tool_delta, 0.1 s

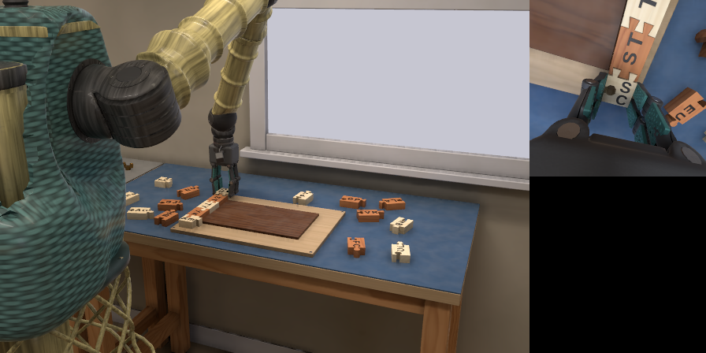R -132 634 1724, 0 100 0, -92 1 40, 43. Base. Camera 678, 0 33 95, 100 1 0

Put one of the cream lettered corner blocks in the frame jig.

R500500505500500500490 B500500500
